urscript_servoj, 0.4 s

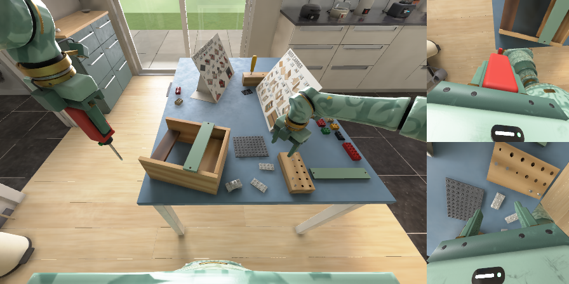R joints 90 43 -107 85 -117 82 -103, 517 -270 137, 1 -1 -100, -84 -55 0, 70. L joints 119 61 -100 117 143 -116 78, 403 280 365, 1 0 -100, -28 -96 -1, 42. Torso joints 378. Base. Head 0 50. Camera 130 0 630, 64 0 -77, 0 -100 0
servoj([1.5696, 0.7454, -1.8601, 1.4864, -2.0344, 1.4390, -1.8013]) # right
rq_move(92) # right
servoj([2.0711, 1.0617, -1.7429, 2.0429, 2.4979, -2.0220, 1.3617]) # left
rq_move(158) # left
set_torso([0.378])
set_base([0.000, 0.000, 0.0000])
set_head([-0.0014, 0.8737])

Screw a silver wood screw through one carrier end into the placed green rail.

servoj([1.4742, 0.8063, -1.8422, 1.3147, -1.9866, 1.3520, -1.8312]) # right
servoj([2.0732, 1.0620, -1.7429, 2.0420, 2.5006, -2.0245, 1.3620]) # left
rq_move(181) # left
set_base([0.000, 0.000, 0.0001])
